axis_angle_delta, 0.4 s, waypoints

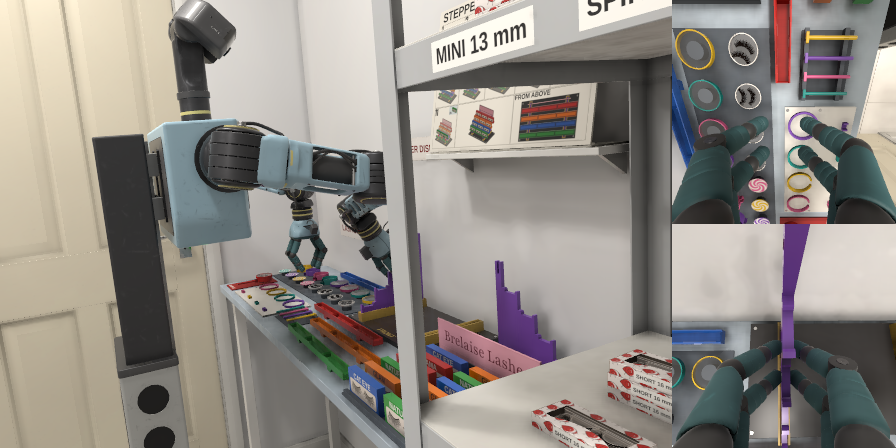R 533 60 108, 50 -2 -87, 0 -100 3, 4, tips 19 -8 132, 19 12 132, -19 11 131, -19 -9 131. L 369 297 123, 0 -1 -100, -100 1 0, 32, tips 19 24 131, 19 -24 131, -19 -24 131, -19 24 131. Base. Camera -145 -1118 451, 39 91 -14, 91 -41 -9

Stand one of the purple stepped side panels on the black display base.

right position: -1.2 0.1 2.1; rotation: -0.92 -0.22 -0.32 0.1; gripper: 1.3; thumb: 0.0 -0.9 -0.1; index: 0.0 0.6 -0.1; middle: 0.0 0.7 -0.1; ring: 0.0 -0.7 -0.1
left position: 0.0 0.0 0.0; gripper: 3.2; thumb: 0.0 0.0 0.0; index: 0.0 0.0 0.1; middle: 0.0 0.0 0.1; ring: 0.0 0.0 0.0
base: 0.0 0.0 0.0
